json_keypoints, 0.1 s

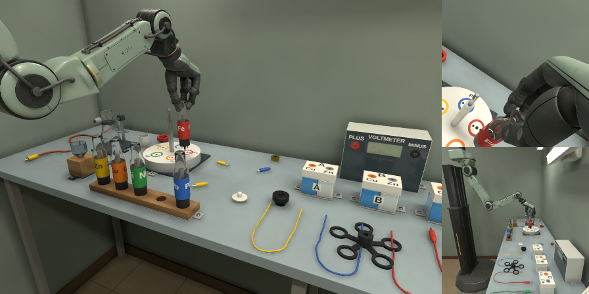R 709 9 216, 0 0 -100, 100 7 0, 14, tips 19 38 148, 31 72 150, 7 72 150, -13 51 67. Base. Camera 20 -583 427, 78 51 -37, 54 -84 -1
{"arm": {"points": [708.8, 8.7, 336.4, 692.1, 8.0, 216.3, 726.1, 10.5, 216.4], "thumb": [19.2, 38.5, 148.1], "index": [31.0, 71.6, 150.2], "middle": [6.9, 71.7, 149.6], "ring": [-13.5, 51.3, 67.5]}, "base": [0.0, 0.0, 0.000]}

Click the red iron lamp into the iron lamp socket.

{"arm": {"points": [733.6, 20.8, 329.2, 725.8, 21.3, 209.0, 746.3, 21.5, 209.5], "thumb": [22.5, 68.1, 136.6], "index": [27.9, 54.7, 143.9], "middle": [7.2, 57.8, 143.2], "ring": [-13.4, 50.5, 67.9]}, "base": [-0.1, 0.0, 0.000]}
